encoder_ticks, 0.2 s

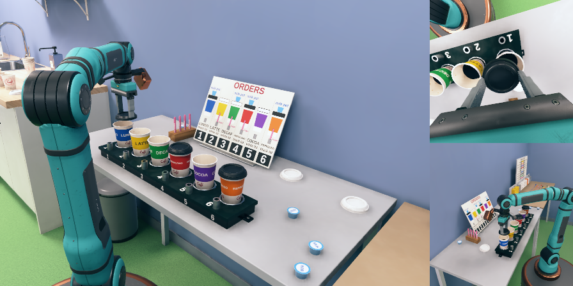R joints -68 -13 105 -1 88 45, 240 427 182, 1 -1 -100, -38 93 -1, 70. Base. Camera 60 -871 572, 37 85 -37, 92 -39 2
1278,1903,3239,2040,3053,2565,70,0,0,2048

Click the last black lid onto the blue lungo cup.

1257,1913,3245,2046,3034,2575,62,0,0,2048
